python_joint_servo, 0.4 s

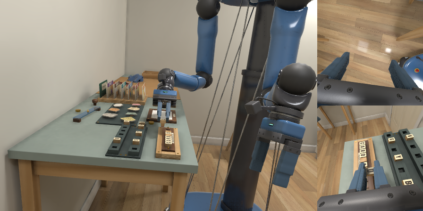R joints -18 -12 114 36 -62 134, 443 23 86, 43 68 -60, 85 -53 0, 21. L joints 39 3 113 7 -98 114, 429 460 86, 31 9 -95, -45 -87 -23, 94. Torso joints 707. Base. Camera 896 736 348, -50 -83 -25, -86 50 7
right.servo_j([-0.314, -0.201, 1.987, 0.623, -1.079, 2.345])
right.gripper.move(0.021)
left.servo_j([0.679, 0.055, 1.969, 0.130, -1.718, 1.998])
left.gripper.move(0.094)
torso.move(0.707)
base.move(0.000, 0.000, 0.000)

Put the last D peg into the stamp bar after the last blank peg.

right.servo_j([-0.380, -0.243, 1.966, 0.608, -0.991, 2.361])
right.gripper.move(0.000)
left.servo_j([0.679, 0.055, 1.970, 0.131, -1.717, 1.998])
